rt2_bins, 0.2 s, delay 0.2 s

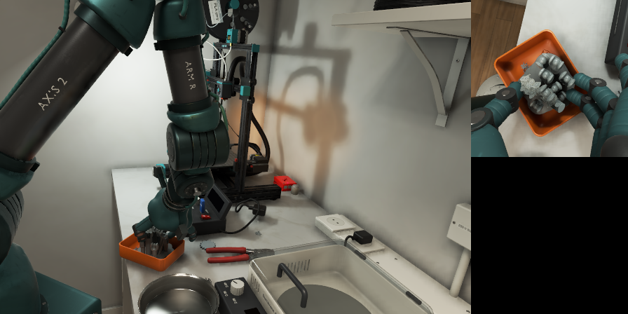R 366 -79 66, 30 49 -82, 85 -52 0, 53, tips 0 -39 144, 35 78 145, 12 36 147, -12 28 147, -35 78 145. Camera -227 -487 493, 89 35 -30, 39 -92 9

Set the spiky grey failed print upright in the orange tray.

0 128 128 128 128 128 128 141 128 127 128 128 128 128 128 128 128 128 128 128 128 128 128
